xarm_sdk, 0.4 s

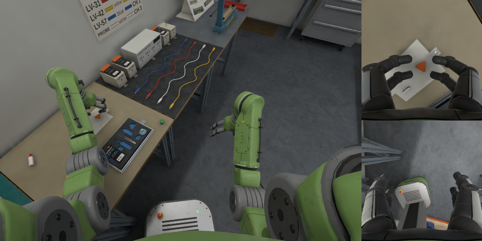R 431 -267 -3, 9 2 -100, -25 -97 -4, 126, tips 18 -74 147, 18 74 147, -18 74 147, -18 -74 147. L 602 366 44, 21 4 -98, 17 -98 0, 36, tips 18 26 131, 18 -26 131, -18 -26 131, -18 26 131. Base. Camera 103 -6 665, 54 -6 -84, -10 -99 0
right.set_servo_cartesian([430.6, -266.6, -2.7, -177.7, -4.6, -14.6])
right.set_gripper_position(850)
right.move_thumb(18.4, -73.8, 146.7)
right.move_index(18.4, 73.6, 146.7)
right.move_middle(-18.4, 73.6, 146.7)
right.move_ring(-18.4, -73.6, 146.7)
left.set_servo_cartesian([601.6, 365.8, 43.9, -179.9, -12.1, 10.0])
left.set_gripper_position(242)
left.move_thumb(18.4, 26.3, 130.5)
left.move_index(18.4, -25.6, 131.0)
left.move_middle(-18.4, -25.8, 130.7)
left.move_ring(-18.4, 25.6, 130.8)
base.move(0.0, 0.0, 0.0)

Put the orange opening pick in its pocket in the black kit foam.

right.set_servo_cartesian([430.6, -267.0, -2.9, -177.7, -4.6, -14.6])
left.set_servo_cartesian([603.5, 369.4, 28.8, -179.6, -11.8, 9.9])
left.set_gripper_position(238)
left.move_thumb(18.4, 26.2, 130.5)
left.move_index(18.4, -25.7, 130.9)
left.move_middle(-18.4, -25.9, 130.6)
left.move_ring(-18.4, 25.7, 130.7)
base.move(0.0, 0.1, 0.0)
